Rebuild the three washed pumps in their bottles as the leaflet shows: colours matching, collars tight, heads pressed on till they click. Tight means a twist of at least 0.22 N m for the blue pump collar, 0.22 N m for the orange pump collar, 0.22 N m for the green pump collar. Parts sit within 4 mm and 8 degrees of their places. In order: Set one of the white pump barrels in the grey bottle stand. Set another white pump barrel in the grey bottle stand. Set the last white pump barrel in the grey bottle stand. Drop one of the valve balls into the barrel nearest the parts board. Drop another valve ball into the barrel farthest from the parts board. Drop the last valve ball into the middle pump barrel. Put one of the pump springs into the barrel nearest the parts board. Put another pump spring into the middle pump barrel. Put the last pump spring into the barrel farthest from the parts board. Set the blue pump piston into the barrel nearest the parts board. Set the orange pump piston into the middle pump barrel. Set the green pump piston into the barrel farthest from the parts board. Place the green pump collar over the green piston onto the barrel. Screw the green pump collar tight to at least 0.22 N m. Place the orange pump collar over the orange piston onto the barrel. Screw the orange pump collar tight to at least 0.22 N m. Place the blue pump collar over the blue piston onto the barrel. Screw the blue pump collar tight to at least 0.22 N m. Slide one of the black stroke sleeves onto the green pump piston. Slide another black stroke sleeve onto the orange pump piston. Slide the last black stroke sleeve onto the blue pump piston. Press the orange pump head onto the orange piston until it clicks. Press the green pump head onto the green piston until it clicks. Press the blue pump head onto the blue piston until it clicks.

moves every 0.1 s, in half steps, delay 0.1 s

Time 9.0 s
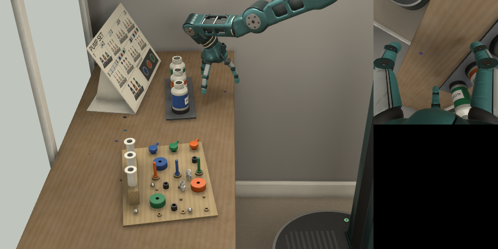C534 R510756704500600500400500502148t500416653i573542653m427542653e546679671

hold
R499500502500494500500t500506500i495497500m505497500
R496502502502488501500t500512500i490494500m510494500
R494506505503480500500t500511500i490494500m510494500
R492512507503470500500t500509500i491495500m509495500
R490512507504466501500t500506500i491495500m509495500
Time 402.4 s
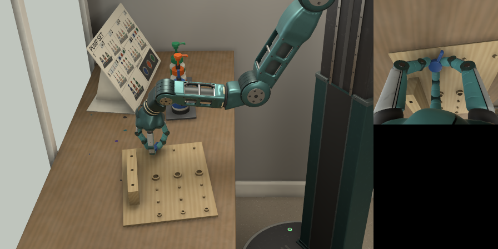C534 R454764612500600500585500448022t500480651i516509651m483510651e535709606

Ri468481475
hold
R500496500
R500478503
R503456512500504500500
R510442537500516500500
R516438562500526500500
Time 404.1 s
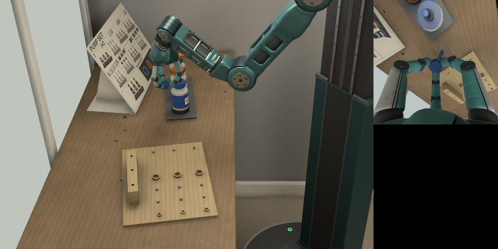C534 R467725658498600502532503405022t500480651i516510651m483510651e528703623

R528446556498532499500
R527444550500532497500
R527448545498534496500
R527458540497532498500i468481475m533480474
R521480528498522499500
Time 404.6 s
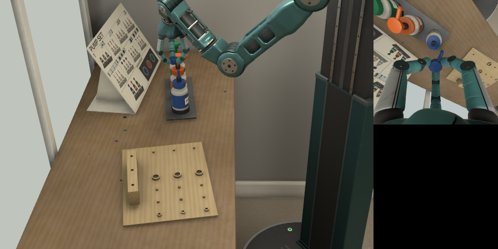C534 R475711672500600500501500400022t500480651i516510651m483510651e522695633

R514500515498514499500i468480475m533480474
R507508508i468480475m533480474
R502504504500502500500i468480475m533480474
Ri468480475m533479474
Ri468480476m533479474
R501502498501500498500i468480476m533479474
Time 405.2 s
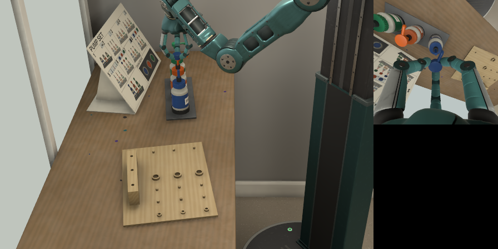C534 R477712675500600500494500400022t500480651i516509651m483510651e522695634

Rt500528483i468480476m533479474
R500500500500500500500i468480475m533479474
Ri468480475m533479474
Ri468480475m533479474
Ri469480476m533479474
Ri469480476m532479474
Ri469480476m532479474
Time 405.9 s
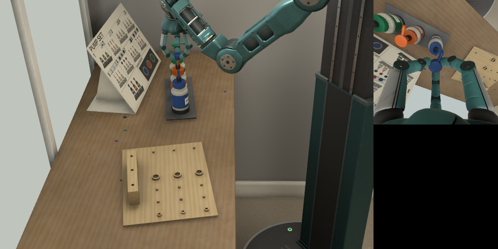C534 R477712675500600500494500400022t500480651i516510651m483510651e522695634

R501502498i469480476m532479474
R501518498i469480476m532479474
R501534498i469480476m532479474
R501538498i469480476m532479474
R500536500i469480476m532479474
R500536500i469480476m532479474
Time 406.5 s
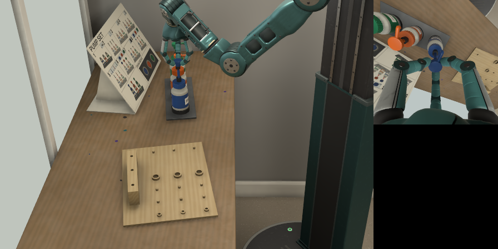C534 R477720674500600500494500400022t500480651i516510651m483510651e525698633

R500532500i469480476m532479474
R501518498i469480476m532479474
R501510498i469480476m532479474
Ri469480476m532479474
Ri469480476m532479474
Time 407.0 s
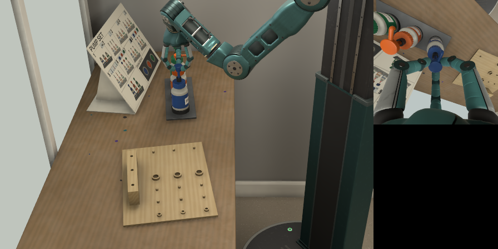C534 R477723674500600500494500400022t500480651i516510651m483510651e527700632

R500510500t500530481i466478472m535477470
R500518500t500532479i464477469m537476467
R501528498i464477469m537476467
R502534497i464477469m537476467
R502540497i462478467
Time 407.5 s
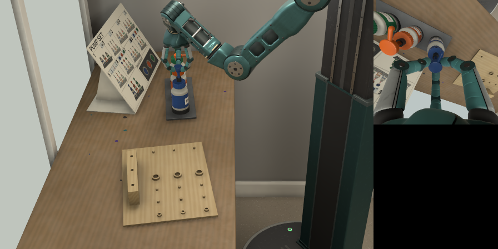C534 R477725674499600501494501400022t500480650i516509650m483510650e528700631

R501536498
hold
hold
R498522499498500493500
R497510498
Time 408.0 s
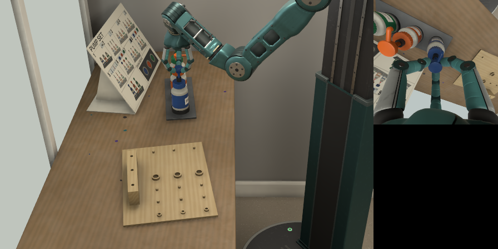C534 R477725675499600501494501400022t500480650i516509650m483510650e528701631

R496500499498500493500
R497490500498500493500
R500490500
R501492498501500498500
R501494498
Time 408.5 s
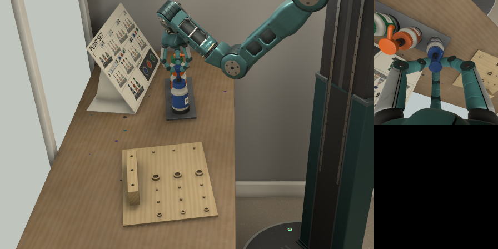C534 R477724674504600500494500400022t500480650i516509650m483510650e526699632

hold
R500496500
R500500500
R500504500t500525486i469482477m531482477
R500506500t500509496i488493494m512493494
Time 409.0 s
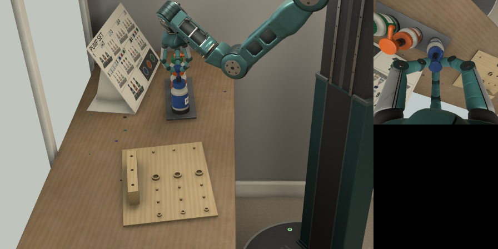C534 R477724674504600501494501400022t500480650i516509650m483510650e526699632

Rt500499500i500500501m500500501
Rt500499500i501500500m499500500
Rt500499500i501501500m499501500
Rt500499499i501501499m499501499
Rt500498499i502501499m498501499
